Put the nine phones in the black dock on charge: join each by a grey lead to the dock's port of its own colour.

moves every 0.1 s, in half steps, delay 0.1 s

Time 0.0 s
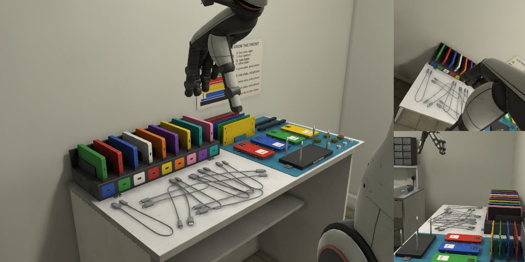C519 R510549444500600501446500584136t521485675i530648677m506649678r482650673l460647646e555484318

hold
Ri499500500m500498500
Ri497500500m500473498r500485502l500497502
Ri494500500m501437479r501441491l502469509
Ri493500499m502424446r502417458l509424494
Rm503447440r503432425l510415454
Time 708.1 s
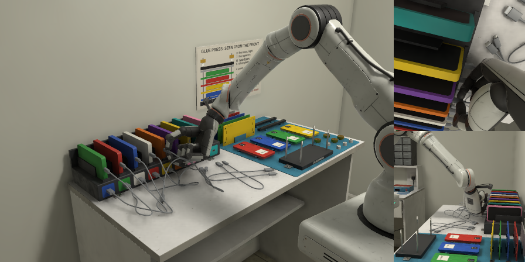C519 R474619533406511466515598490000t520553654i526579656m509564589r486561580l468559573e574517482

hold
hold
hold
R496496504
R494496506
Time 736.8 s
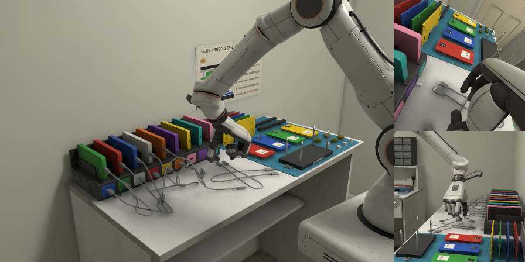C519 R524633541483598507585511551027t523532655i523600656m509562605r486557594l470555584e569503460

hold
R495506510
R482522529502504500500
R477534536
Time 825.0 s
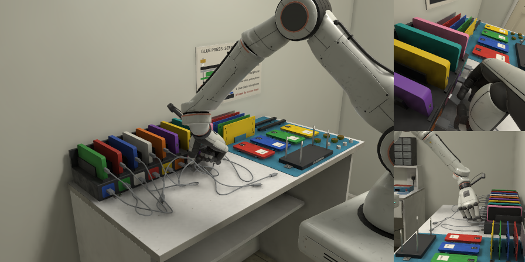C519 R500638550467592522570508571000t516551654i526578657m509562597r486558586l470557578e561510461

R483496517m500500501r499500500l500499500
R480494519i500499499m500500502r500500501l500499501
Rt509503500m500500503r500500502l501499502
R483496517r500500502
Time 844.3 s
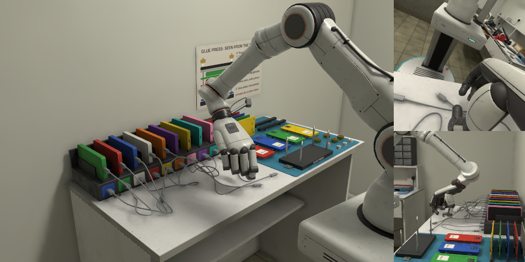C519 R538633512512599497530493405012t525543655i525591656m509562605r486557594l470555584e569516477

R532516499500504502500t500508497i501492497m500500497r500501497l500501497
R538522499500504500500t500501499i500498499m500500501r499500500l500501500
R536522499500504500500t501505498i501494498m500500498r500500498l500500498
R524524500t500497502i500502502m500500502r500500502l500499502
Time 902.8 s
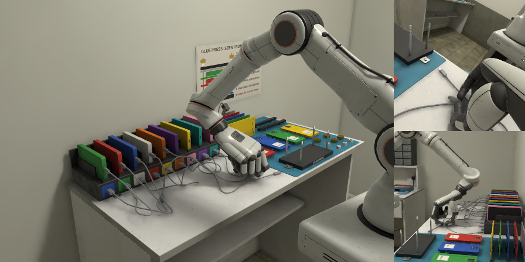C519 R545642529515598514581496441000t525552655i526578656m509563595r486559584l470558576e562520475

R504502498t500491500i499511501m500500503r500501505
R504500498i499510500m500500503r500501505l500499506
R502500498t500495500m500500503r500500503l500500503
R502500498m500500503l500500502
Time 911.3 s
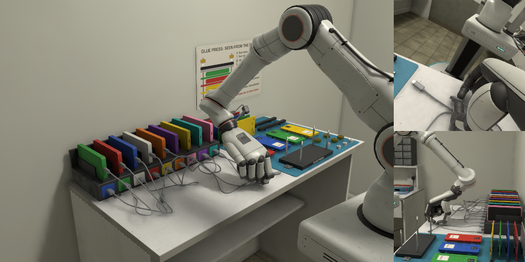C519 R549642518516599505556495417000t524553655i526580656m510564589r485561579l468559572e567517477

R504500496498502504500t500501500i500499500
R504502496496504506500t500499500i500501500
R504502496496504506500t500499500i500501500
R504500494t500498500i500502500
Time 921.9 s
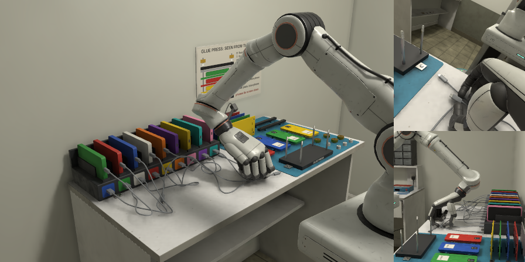C519 R550643530521597514571495430004t524548654i525585657m509562605r486557594l470555584e564521478

R502498498
hold
hold
Rt500503500i500497500
R502500500t500505500i500495500
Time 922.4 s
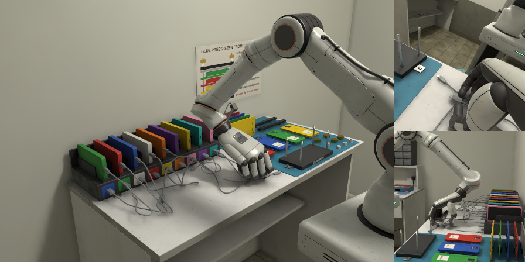C519 R550643530523596516570495428004t524548654i525585657m509562605r486557594l470555584e563522478

R502502498498500500500
Rt500499500i500499500
R502502498t500501499i501497498m500500499
Rt500504498i501495497m500500496r500501496l500501497
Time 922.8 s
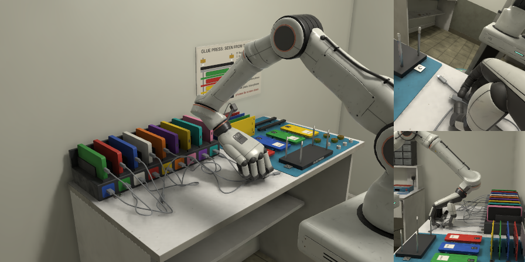C519 R550643530523596515570495428000t525551655i525582657m509561605r486557594l470555584e563522478

Rt500506498i501494497m500499495r500500496l501501496
Rm500500495r500500496
Rm500500495r500500496l501501496
Rm500500495r500500496
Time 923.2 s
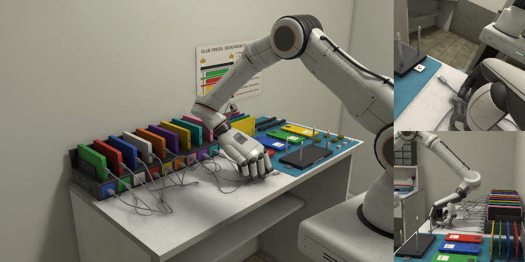C519 R550643530523596515570495428000t525552654i526581656m509561600r486557590l470556581e563522478

Rm500500496r500501496l500501497
Rm500500496r499501496l500501497
R502496500i501494498m500500496r499501496l500501497
R502492500m500501496r500501496l500501497
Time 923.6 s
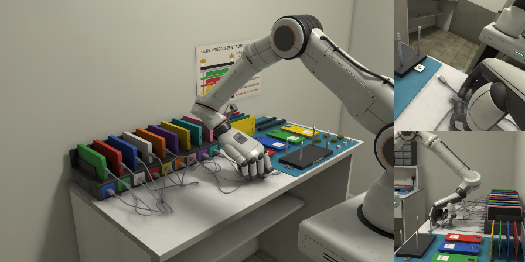C519 R550643530523596515570495428000t525552654i526581656m509561594r486558585l470558576e563522478

R502486498t501506498m500501497r500501497l500501497
R502482498i501494497m500502498r500502498
R502482498
R502484500m500501499r499502499
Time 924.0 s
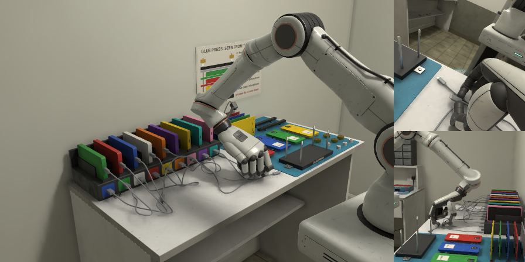C519 R550641530522596515570495428000t524552654i526580656m509563590r486559581l469559573e563521478

R502490500
hold
hold
R502496498
R502492498
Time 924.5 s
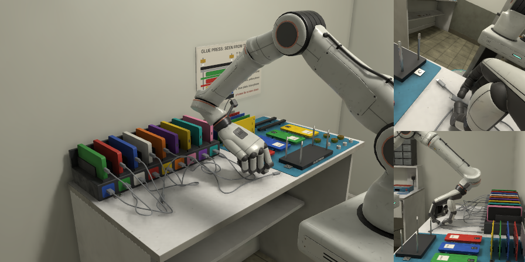C519 R550639530523596515570495428000t524552654i526580656m509564589r485560580l469559572e564520477

R502486500
R500484500502498502500
R500482498506492504500
R500480496509484509500
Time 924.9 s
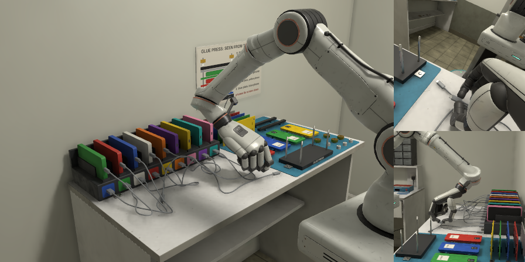C519 R550637530522596515570495429000t524552654i526580656m509564589r485560580l469559572e565519476

R498476498513478513500
R496474496515476515500
R490474495515474517500
R488476495513474519500
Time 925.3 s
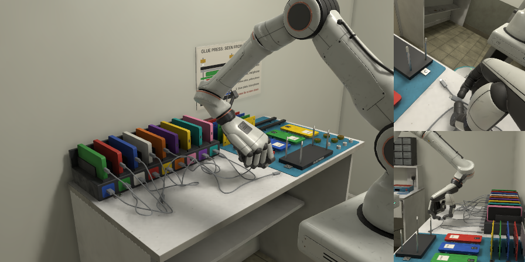C519 R549632531511596527580508440000t524552654i526580656m509564589r485560580l469559572e569508468

R484478495510474523500
R484478495510476523500
R482478497508476523500
R478480496508476525500
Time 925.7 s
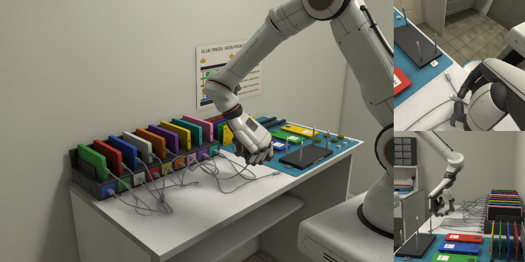C519 R544628530490593535587526458000t524552654i526580656m509564589r485560580l469559572e576498458

R478482496506476525500
R476482494504476524500
R474482496502476526500
R472484496502476526500
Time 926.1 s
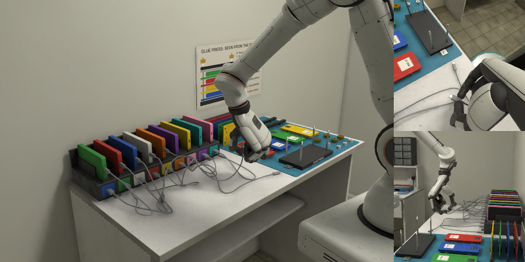C519 R537624530467587536587543476000t524552654i526580656m509564589r485560580l469559572e584492451

R472484496502476526500
R470486496502476526500
R468484495502474526500
R466486495502474526500
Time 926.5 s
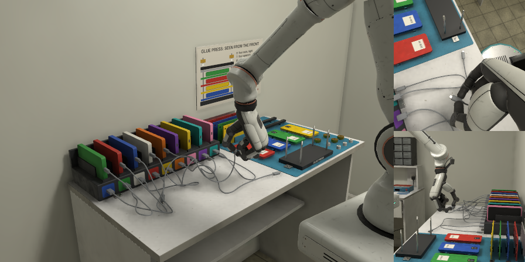C519 R529620529445578530580560492000t524552654i526580656m509564589r485560580l469559572e591488446

R464486497500474526500
R460486497500474526500
R460486497498474524500
R460488497496472524500
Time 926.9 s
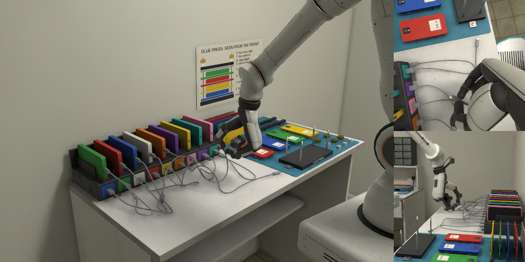C519 R520617527427565518567574507000t524552654i526580656m509564589r485560580l469559572e594487444

R458490499494472524500
R460490501492474523500
R464494501490474525500
R468494501490474525500
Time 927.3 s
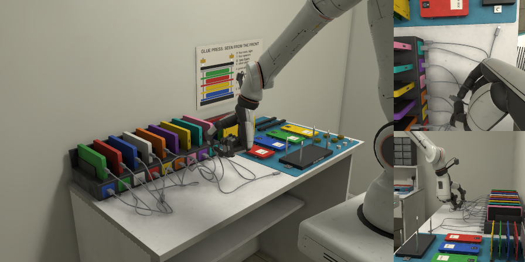C519 R510614526415553501552584516000t524552654i526580656m509564589r485560580l469559572e593489449

R472496502488476527500
R474496502486478527500
R478500502488478529500
R480500502488478529500
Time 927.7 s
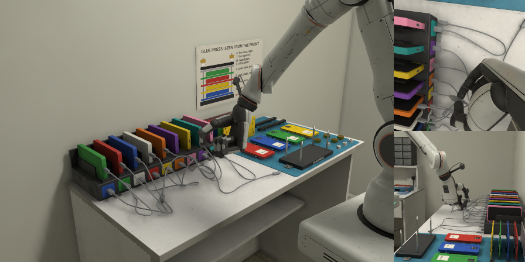C519 R503613526409536481534593516000t524552654i526580656m509564589r485560580l469559572e591493458

R486502503487480531500
R490502503487484531500
R494502504490488527500
R496500502494492522500
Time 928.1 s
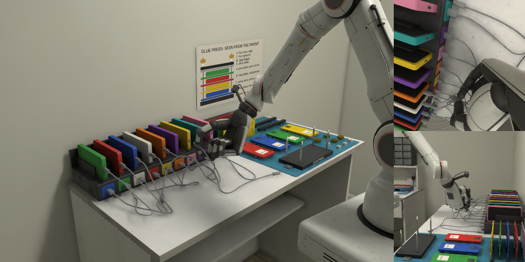C519 R500612526407514466511599511000t524552654i526580656m509564589r485560580l469559572e589500470

R500500500497494512500
hold
hold
hold
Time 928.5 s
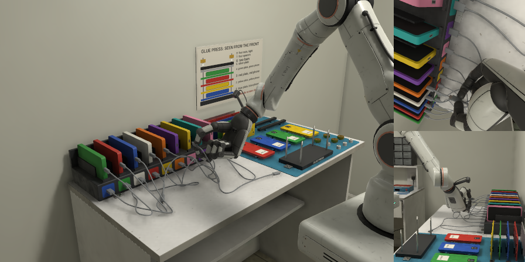C519 R499612526408505461502600508000t524552654i526580656m509564589r485560580l469559572e589504475

hold
hold
R500498498
hold
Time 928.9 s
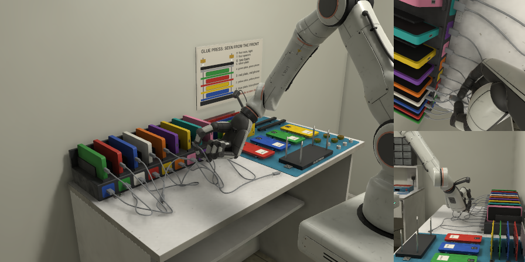C519 R499612526408505461502600508000t524552654i526580656m509564589r485560580l469559572e589504475

hold
R500498500
hold
R500498500
R491500511498500500500t500507497i501493497r500501499
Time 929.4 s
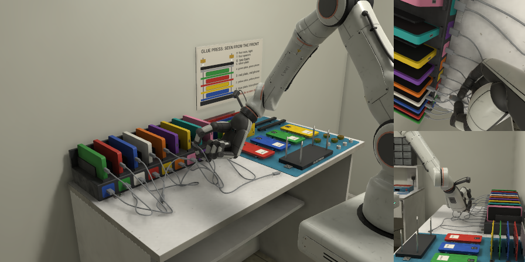C519 R499612526408505461502600508000t524552654i526580656m509564589r485560580l469559572e588504475

R480502526494498498500t501507497
R473510534492496495500
R471518536492496495500
R473522532492496497500
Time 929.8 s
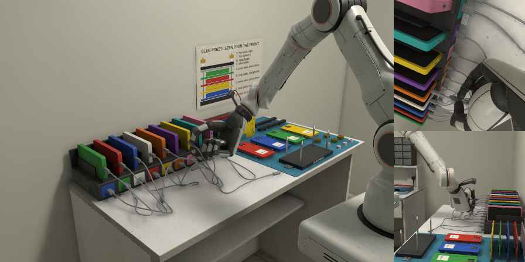C519 R495613531409505459504600505000t524552654i526580657m509564589r486561579l469559572e586509479

R478522528492498497500
R484516521
R491510511
R498504504
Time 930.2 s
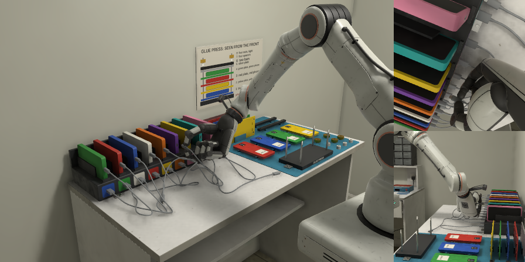C519 R490618537410505457506600500000t524552654i526580657m509564589r486561579l469559572e582517486

hold
hold
hold
R496498504498498500500t501511496i502490495
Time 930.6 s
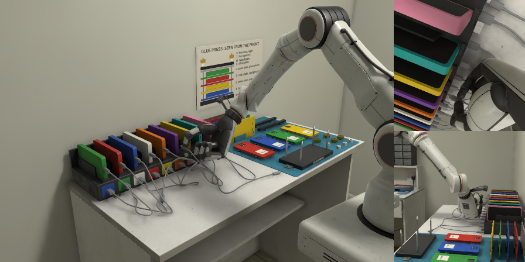C519 R489619538410505457506600500000t524552654i526580657m509564589r486561579l469559572e581518487

R491498509494498502500t501511495i502489494
R489500511492498501500t502512495
R493500507494498502500i502488494
R498498504
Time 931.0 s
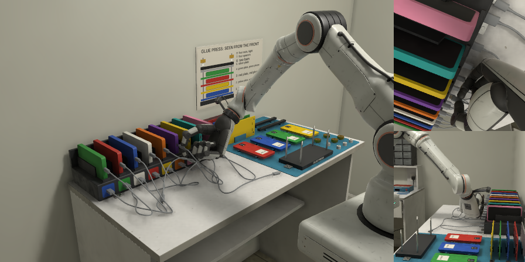C519 R487619539410503456505600496000t524553654i526580656m509564589r486561579l469559572e580521489

hold
hold
hold
R500498500496500504500
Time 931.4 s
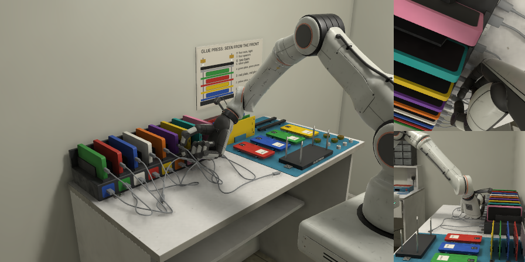C519 R487619540410502456505600495000t524553654i526580657m509564589r486561579l469559572e580523490

R500498500494500506500
R500500502496500506500
R498498502
R498500504
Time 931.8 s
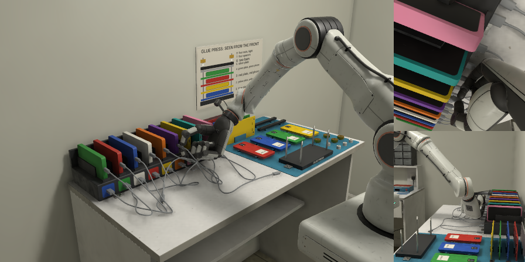C519 R487619540410498456502600491000t524553654i526580657m509564589r486561579l469559572e580525491

R496498504500500500500
R498500504
R498500504
hold
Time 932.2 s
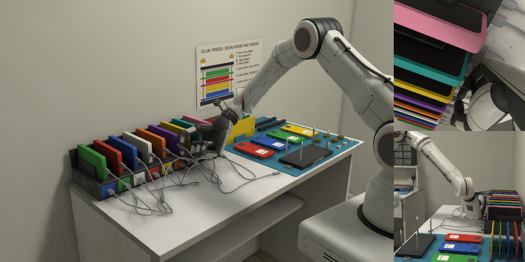C519 R486618541410498457503600491000t524553654i526580657m509564589r486561579l469559572e580525491

hold
R498500504500498506500t503516492i503485491
R498500504497498508500t503517491i503484491
R498500506497498508500
R496500506498498506500
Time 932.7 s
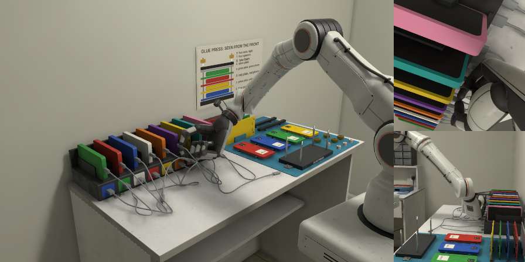C519 R486618541410497457502599490000t523553654i526579656m509564589r486561579l469559572e580526492

hold
R496500506
hold
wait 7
R498500502504498502500t504515492i503486492
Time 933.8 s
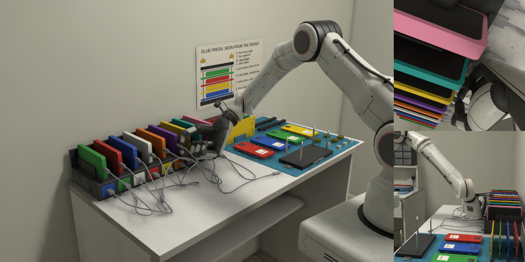C519 R486618541410495457501599488000t523554654i526578656m509564589r486561579l469559572e580527492

R502498498506498498500t503512494i502489494
R507498493508498497500t503510495i502491495
R511498489509498493500t502509496i501492496
R516496481509498493500t501508496i501493497
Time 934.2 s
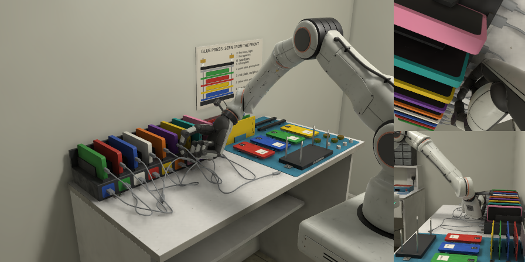C519 R486618541410499457503600491000t524554655i526578656m509564589r486561579l469559572e580525491

R518494479507500492500i501494497
R511496487504500496500t501507496
R504496494i501495498
hold
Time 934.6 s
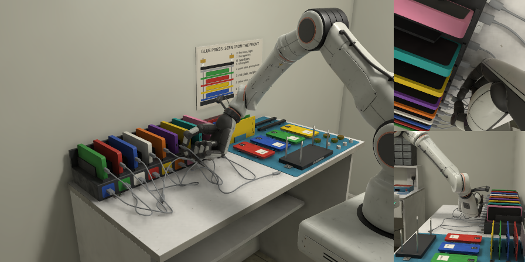C519 R489618538410505457507600497000t524553655i526578656m509564589r486561579l469559572e581519487

Ri501496498
R502498498t501506496
R507498491
R515496483
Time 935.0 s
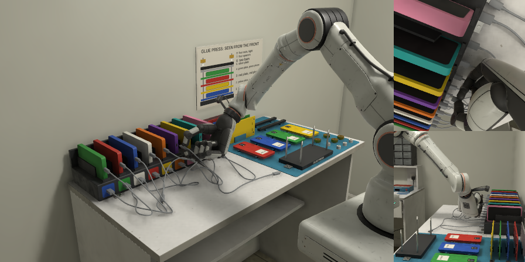C519 R489618538410505456507600497000t524553655i526578656m509564589r486561579l469559572e581519487

R526490478i500497499
R532488474500500498500
R526490478507502491500
R517492483511506483500t501506497
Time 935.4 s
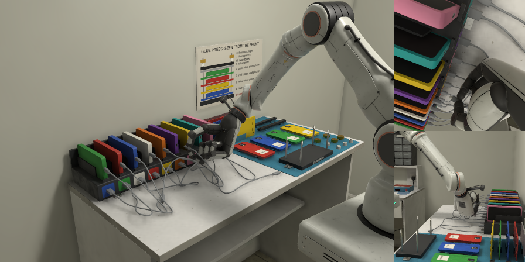C519 R494617533410506457508600497000t524553655i526578656m509564589r486561579l469559572e584514484

R513492487516508477500
R515494485518510473500
R517494483520510472500
R521496486520512472500
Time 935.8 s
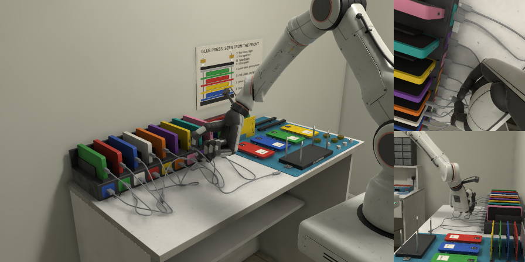C519 R497617531410524464523597506000t524553655i526578656m509564589r486561579l469559572e585505475

R523500486520514472500
R525502486520514472500
R527504486520514472500
R529506486520514472500
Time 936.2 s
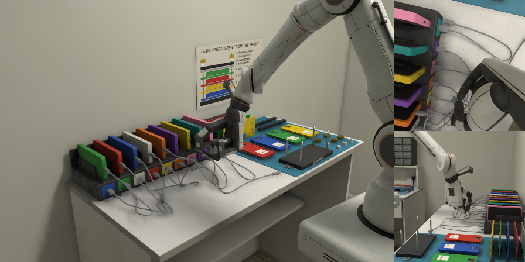C519 R502618529414546478543588517000t524553655i526578656m509564589r486561579l469559572e587496462

R531510484518516471500
R533512485516516471500
R535514487514516471500
R533516489513516469500
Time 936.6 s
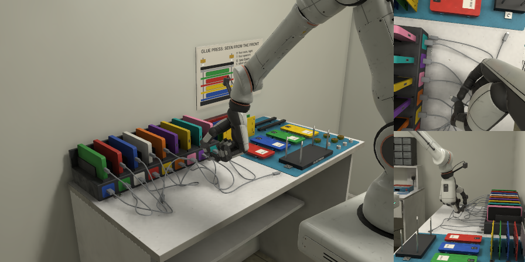C519 R510621527424565495562575522000t524553655i526578656m509564589r486561579l469559572e588492453

R533518489511518467500
R531518490511518467500
R529518492509518467500
R525518494509518467500
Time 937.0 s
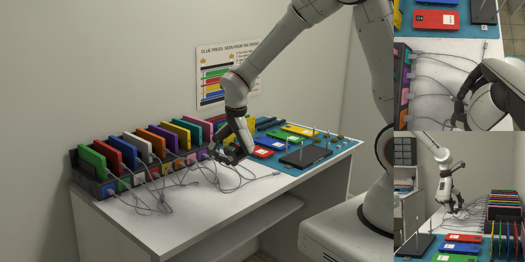C519 R517626525440580509580557519000t524553655i526578656m509564589r486561579l469559572e585491450

R523518494509516467500
R520518496509516467500
R520518496507518466500
R518516495507518466500
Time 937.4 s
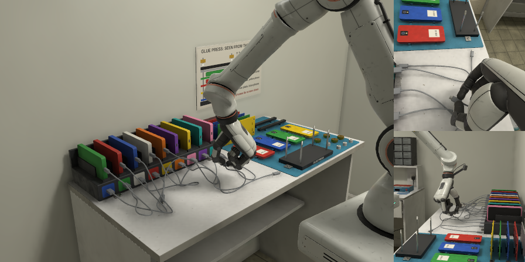C519 R523630525463590520593536512000t524553655i526578656m509564589r486561579l469559572e577495451

R514516495505518466500
R512518497505518466500
R510520497503516466500
R508518497503516468500
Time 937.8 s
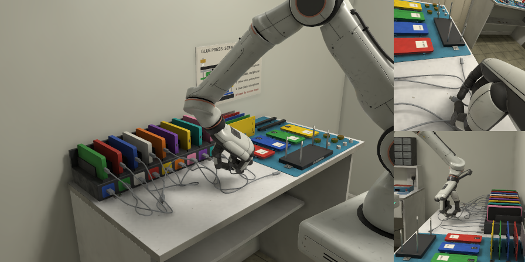C519 R528634524489596527599512500000t524553655i526578656m509564589r486561579l469559572e565503456

R506516496502514474500
R504514498502512480500
R502514498i501495498
R502516498
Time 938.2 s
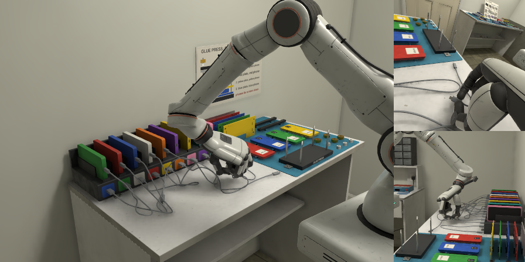C519 R530637524510596528599492490000t524553655i526578656m509564589r486561579l469559572e555514460

R504512498
R502504500500500500500
R502498500
hold
